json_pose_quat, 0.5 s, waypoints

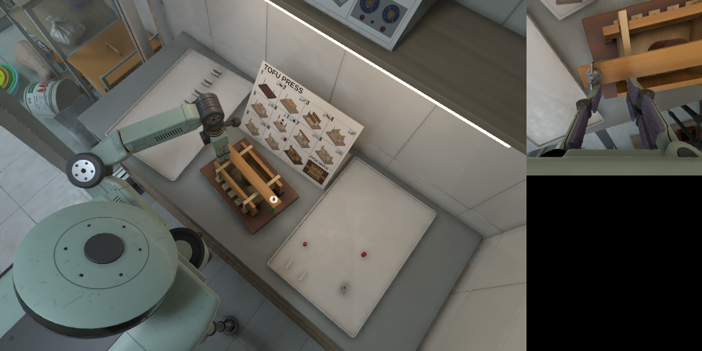R 562 185 162, 1 0 -100, -39 -92 0, 41. Base. Camera 234 -267 1212, 31 24 -92, 63 -77 1
{"arm": {"position": [0.562, 0.185, 0.162], "rotation": [0.000, 0.980, -0.198, 0.005], "gripper": 0.041}, "base": [0.000, 0.000, 0.000]}

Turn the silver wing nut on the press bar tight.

{"arm": {"position": [0.622, 0.180, 0.163], "rotation": [-0.001, 1.000, -0.004, 0.005], "gripper": 0.042}}
